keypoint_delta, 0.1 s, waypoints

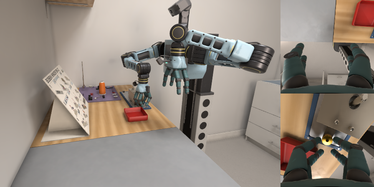R 21 372 1007, 0 100 0, 76 0 65, 28, tips 18 -22 131, 19 22 131, -19 17 130, -19 -17 130. L 153 188 725, 0 100 0, -31 0 95, 112, tips 19 66 131, 19 -66 131, -19 -66 131, -19 66 131. Base. Camera 406, 1 29 96, 100 -2 0

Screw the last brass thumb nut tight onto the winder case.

R497499499515501518486501481t500507498i500491498m500492498r500508498 L500500500500500500500500500 B500500499
